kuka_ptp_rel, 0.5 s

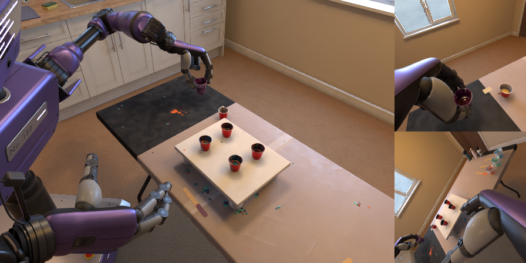R joints 65 48 0 129 92 -87 107, 648 -252 1059, -2 96 -26, 91 -10 -41, 168, tips 26 -19 216, 37 182 218, 7 183 219, -22 184 213, -49 181 180. L joints 141 79 -107 126 -115 79 -86, 765 539 859, 26 -24 -93, -76 -65 -5, 48, tips 26 -43 218, 42 -118 220, 11 -116 219, -18 -75 98, -39 -73 89. Torso joints 148. Camera 869 -696 1617, -7 75 -66, 100 9 -1

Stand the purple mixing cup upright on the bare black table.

R: PTP_REL {A1 -0.01, A2 -0.02, A3 -0.03, A4 -0.07, A5 -0.02, A6 0.02, A7 -0.06}
L: PTP_REL {A1 -2.21, A2 7.44, A3 1.05, A4 8.85, A5 -5.87, A6 7.25, A7 14.26}
L: GRIP(33.0)
